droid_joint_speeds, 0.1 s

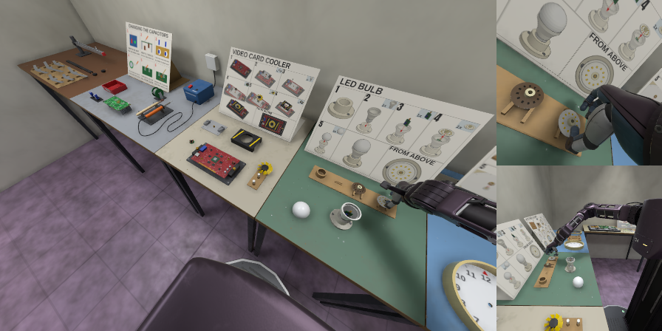R joints 94 47 -123 96 46 -48 86, 570 -229 35, 0 0 -100, 98 -19 0, 18, tips 14 18 91, 14 61 91, 6 37 62, -8 34 55, -18 32 50. Torso joints 615. Base. Camera 114 37 548, 50 32 -80, 54 -84 0

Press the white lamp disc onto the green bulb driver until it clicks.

[-0.10, -0.03, 0.02, -0.08, -0.07, 0.05, 0.04, 0.79, 0.000, 0.000, 0.000, 0.000, 0.000, 0.000, 0.000, 0.000, 0.000, 0.000, 0.000, 0.000, 0.000, 0.000, 0.000, 0.000, 0.000, 0.000, 0.00]
